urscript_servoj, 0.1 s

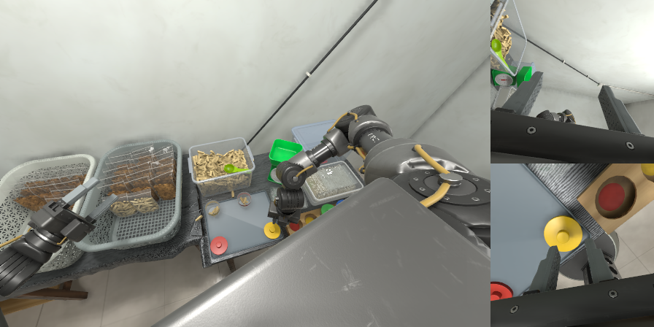R joints 60 48 -115 121 -55 -40 19, 282 -298 99, -1 1 -100, -71 -71 0, 34. L joints 10 21 10 116 -66 3 134, 512 166 411, 50 -86 0, 0 0 100, 75. Torso joints 899. Base. Head -30 52. Camera 116 -37 838, 53 -31 -79, -50 -87 0
servoj([1.0510, 0.8333, -2.0101, 2.1071, -0.9586, -0.6901, 0.3368]) # right
rq_move(176) # right
servoj([0.1825, 0.3688, 0.1694, 2.0160, -1.1457, 0.0543, 2.3300]) # left
rq_move(82) # left
set_torso([0.899])
set_base([0.000, 0.000, 0.0000])
set_head([-0.5249, 0.9063])

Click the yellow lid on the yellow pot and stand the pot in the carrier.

servoj([1.0464, 0.7637, -2.0039, 2.0951, -0.9978, -0.7090, 0.4126]) # right
servoj([0.1825, 0.3680, 0.1686, 2.0179, -1.1457, 0.0531, 2.3306]) # left
